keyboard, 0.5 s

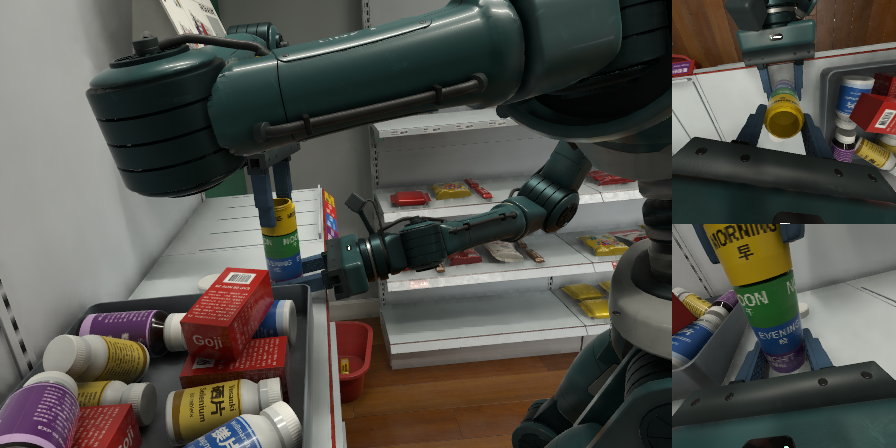R -104 304 613, -99 17 -4, -4 0 100, 48. L -99 197 613, 0 100 0, -30 0 -95, 48. Base. Camera 1202, -3 34 94, 100 8 0

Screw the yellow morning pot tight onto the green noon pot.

R> x10 L> e50 x6
